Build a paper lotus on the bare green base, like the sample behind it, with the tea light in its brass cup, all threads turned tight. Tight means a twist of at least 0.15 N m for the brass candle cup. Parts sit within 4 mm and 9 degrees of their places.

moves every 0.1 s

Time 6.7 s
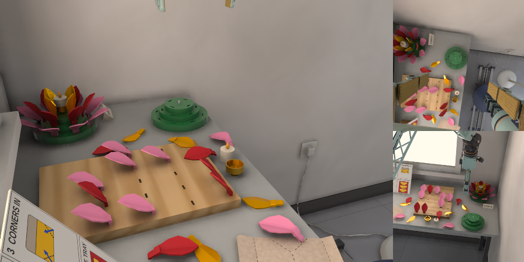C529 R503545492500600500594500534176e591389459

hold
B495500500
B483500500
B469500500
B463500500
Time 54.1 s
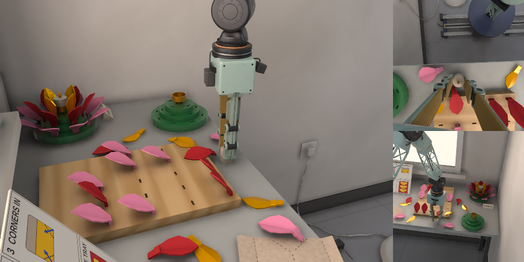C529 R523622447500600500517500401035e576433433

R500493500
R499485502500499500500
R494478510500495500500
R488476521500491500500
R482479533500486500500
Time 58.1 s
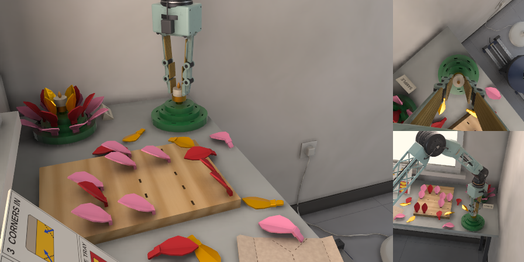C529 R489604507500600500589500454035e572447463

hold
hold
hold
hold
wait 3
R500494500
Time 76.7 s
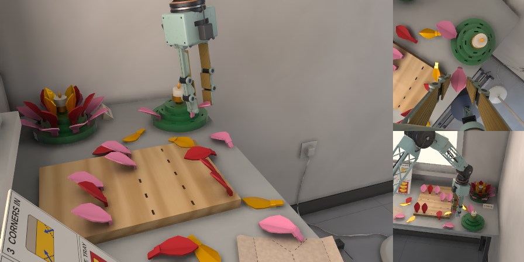C529 R506603477513599495566495575053e574438449

R510499527499483498500
R510500527498483498500
R510500528498483498500
R509500528498483498500
R509500527498483498500
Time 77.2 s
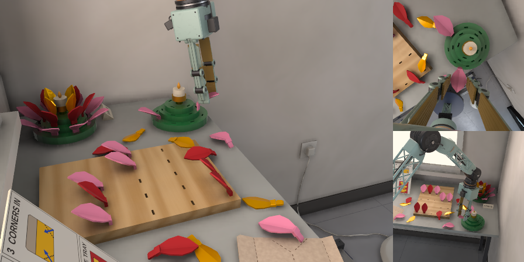C529 R511603494518598495535498594053e575441458

R509504526499484498500
R508508522499486498500
R504512513499492498500
R501513505500497499500
R500509500
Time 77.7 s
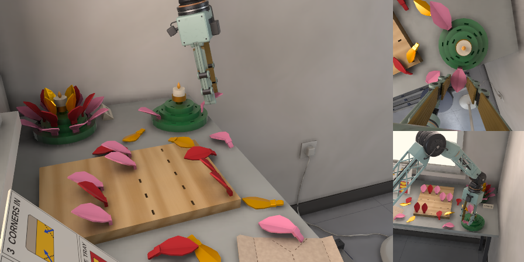C529 R514608502521598495518501598053e573446464

hold
R500500500
hold
hold
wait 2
R500502500
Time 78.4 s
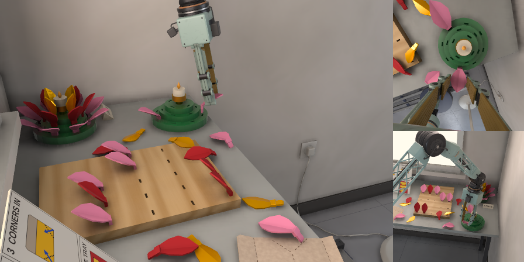C529 R514608502521598496518500598053e573446464

R500505500
R500506500
R500506500
R500506500
R500508500
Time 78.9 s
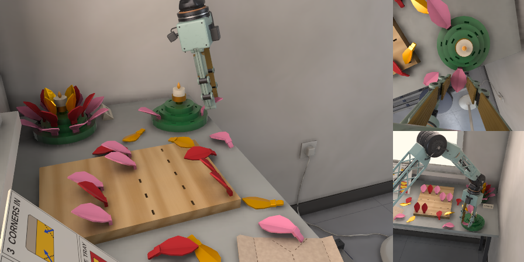C529 R514612502521598496518500598053e571448464

R500507500
R500505501
R500503501
R500502500
hold
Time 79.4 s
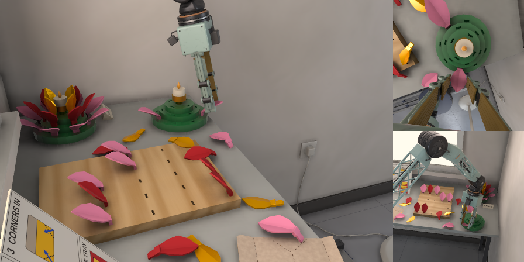C529 R514614502521598496518500598053e570449465

hold
hold
R500500500500500500507
hold
hold
hold
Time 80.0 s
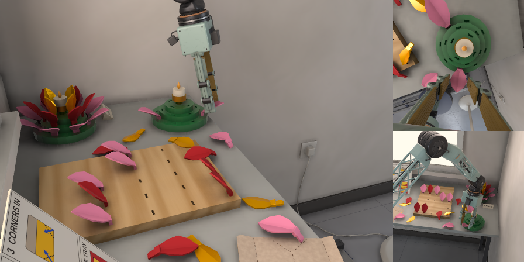C529 R514614502521598496518500598060e570449465

hold
hold
R498493500
R497485500
R496478497499504499500
R496476492498508498500
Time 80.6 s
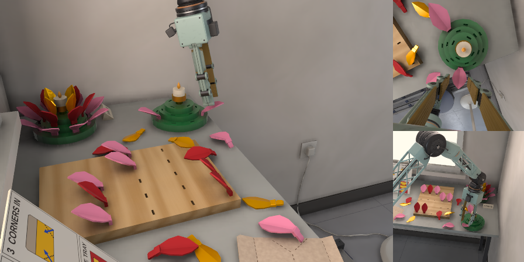C529 R513607501522598495522500598060e572447464

R498484486497512497500
R501495482495515496500
R503502480494517495500
R503501480494518494503
R503500480494517494500
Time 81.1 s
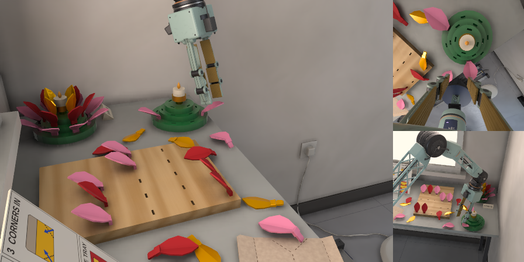C529 R513604491526595480550504586062e571448464

R503502480494517493504
R503504479495517493500
R502510480495516493500
R503520481495515492500
R502530484495514493500
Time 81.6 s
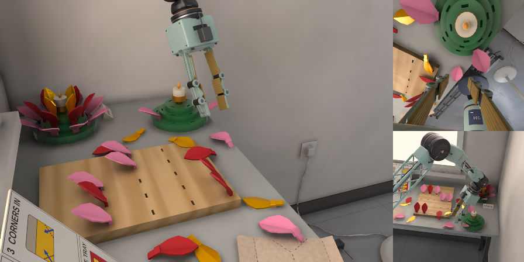C529 R515610480530589465574501567064e567454467

R502528489496509495500
R501519495498505497500
R500509498
hold
hold
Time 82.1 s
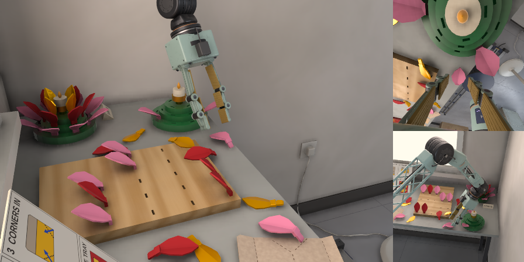C529 R515617478531587461578500562064e562461471

hold
hold
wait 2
R502504498500501500500
R503508496
R505513494
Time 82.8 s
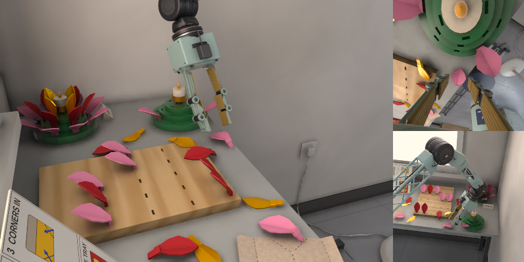C529 R516619477531587461579500561064e562461471

R506516492
R505514494
R502508496
R501503498
hold
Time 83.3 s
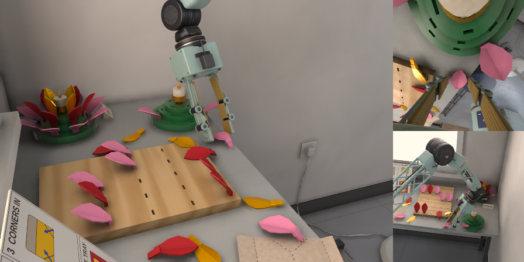C529 R518625475531587461579500561064e560463471

hold
R500500500500500500489
hold
hold
hold
R500499500
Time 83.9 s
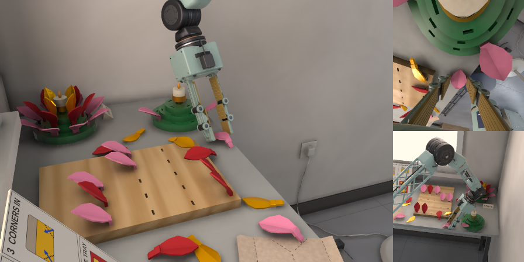C529 R518625475531587461579500561053e560463471

R500496500
R500491500
R500484500
R500479500
R500481500
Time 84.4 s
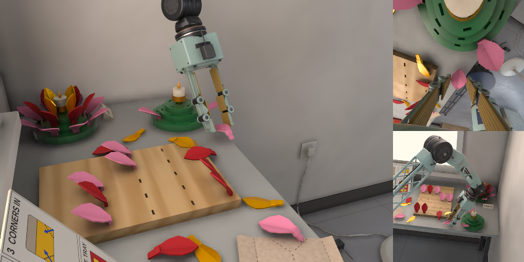C529 R518617475530587461579500561053e563459469

R500487500
R500495500
hold
hold
hold
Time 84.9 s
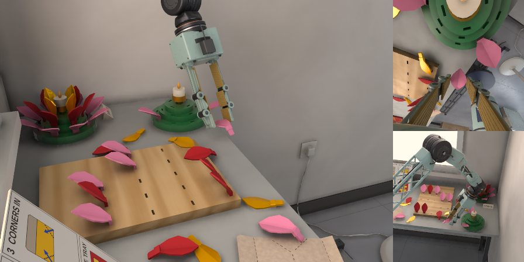C529 R518615475531587461579500561053e564457469

R500494501500501500500
R499486503501502500500
R497474507504503500500
R495466511506504500500
R493462518508506500500
